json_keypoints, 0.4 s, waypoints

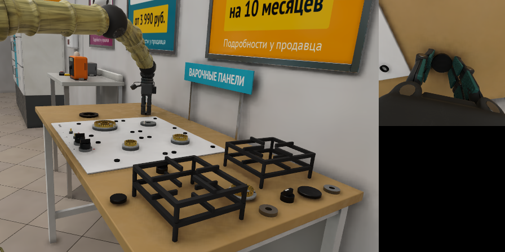R 998 -47 22, 0 0 -100, 77 64 0, 44. Base. Camera -173 -1102 344, 81 53 -24, 56 -82 7
{"arm": {"points": [998.0, -47.5, 141.7, 973.8, -67.6, 21.5, 1022.8, -26.8, 21.8]}, "base": [0.0, 0.0, 0.000]}

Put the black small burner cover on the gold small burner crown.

{"arm": {"points": [983.1, -58.1, 180.2, 962.7, -75.2, 60.1, 1004.1, -40.6, 60.3]}}
